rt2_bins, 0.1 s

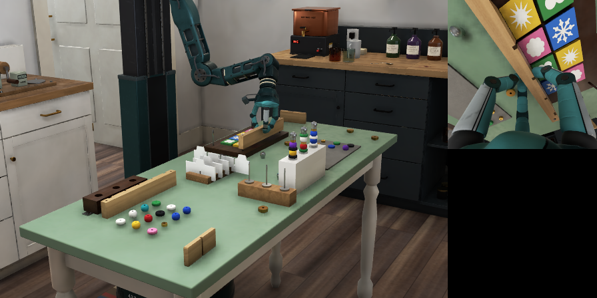R 446 63 68, -7 0 -100, -56 83 4, 10, tips 0 -6 151, 24 14 152, -6 3 152. Base. Camera 1609 -1639 644, -60 74 -30, 78 62 -2

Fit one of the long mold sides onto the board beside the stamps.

0 129 128 126 128 128 128 243 128 128 128 128 128 128 128 128 128 128 128 128
